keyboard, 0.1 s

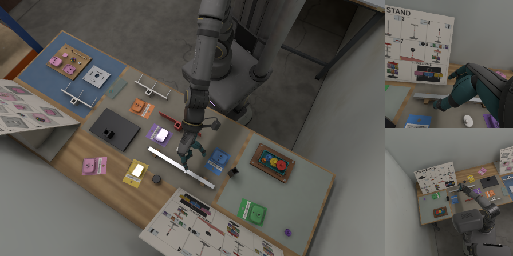R -8 706 126, 36 82 -45, -78 1 -62, 42, tips 13 3 105, 13 78 107, 5 37 60. Base. Camera 1640, -2 95 32, 100 2 0

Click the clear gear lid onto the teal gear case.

> a22 w9 e2 z4 thumb 0 -6 0 index 0 3 -1 middle 0 0 2
